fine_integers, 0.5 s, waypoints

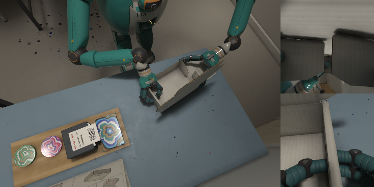R 517 -157 24, 72 2 -70, 5 -100 2, 5, tips 0 -7 127, 12 15 131, -12 16 131. L 481 78 48, 5 -87 -50, 100 6 1, 126, tips 0 85 140, 12 -76 145, -12 -86 139. Base. Camera 671 -354 742, -28 20 -94, 47 88 4
51706,-15711,2405,28920,894,12188,512,0,-691,12728,1152,1511,13112,-1151,1552,13135,48076,7775,4815,15314,16147,-8783,12610,0,8491,13973,1152,-7613,14457,-1151,-8613,13937,0,0,0

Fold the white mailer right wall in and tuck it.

51736,-15720,2392,28932,1123,12596,251,0,-672,12685,1152,1485,13095,-1151,1521,13101,48009,7814,4736,15355,16116,-8791,12610,0,7794,14354,1151,-7695,14404,-1152,-7451,14486,-15,9,2
